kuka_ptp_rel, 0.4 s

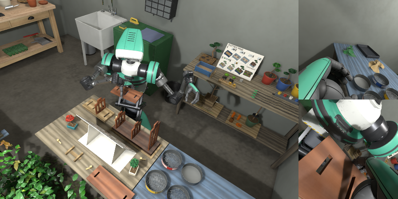R joints 94 16 -57 96 124 -104 -78, 344 47 1077, 7 23 -97, -97 23 -2, 96, tips 17 -20 120, 21 114 119, 4 111 122, -13 111 120, -28 102 104. L joints 27 45 57 127 44 -104 62, 388 533 1170, 78 -24 -58, -37 -92 -11, 29, tips 15 -24 124, 21 -69 125, 4 -69 125, -12 -69 122, -28 -72 109. Torso joints 202. Base. Camera 1430 375 2112, -71 -9 -69, -21 97 9

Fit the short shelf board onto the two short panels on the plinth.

R: PTP_REL {A1 -0.09, A2 0.25, A3 0.11, A4 0.27, A5 0.08, A6 0.00, A7 0.01}
L: PTP_REL {A1 0.05, A2 0.08, A3 -0.08, A4 0.24, A5 0.03, A6 -0.16, A7 0.20}
L: GRIP(29.9)
SET_base({forward 65.9, left 71.0, turn_left -2.48})
